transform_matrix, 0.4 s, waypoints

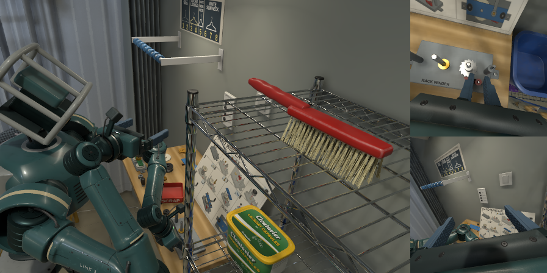R 325 -84 499, 63 77 -7, 77 -63 0, 110. L 433 -86 36, 53 13 -84, 23 -97 0, 21. Base. Camera 332 -787 850, 19 86 -47, 98 -19 5
right matrix: 0.045 0.774 0.632 0.325 0.054 -0.633 0.772 -0.084 0.998 -0.001 -0.070 0.499; gripper: 0.110
left matrix: 0.817 0.225 0.531 0.433 0.187 -0.974 0.125 -0.086 0.546 -0.003 -0.838 0.036; gripper: 0.021
base: 0.000 0.000 0.000

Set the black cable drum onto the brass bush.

right matrix: 0.045 0.774 0.632 0.325 0.054 -0.633 0.772 -0.084 0.998 -0.001 -0.070 0.500
left matrix: 0.816 0.227 0.531 0.432 0.189 -0.974 0.125 -0.087 0.546 -0.001 -0.838 0.051
